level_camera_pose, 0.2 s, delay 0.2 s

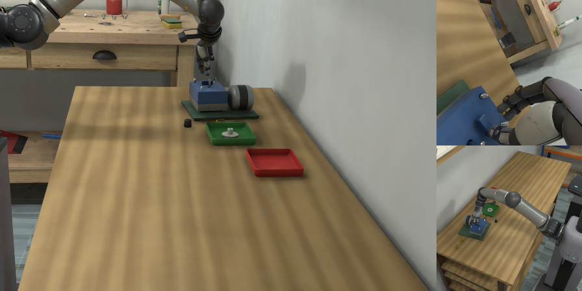R -17 432 1806, 16 99 3, -25 1 97, 16, tips 13 25 104, 20 53 105, 5 53 105, -8 34 55. Base. Camera 549, 1 34 94, 100 -4 0
R496608702516599503475501597016t500500500i500500500m500500500r500500500 B500500500

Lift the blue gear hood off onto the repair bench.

R496614701516599503475501597016
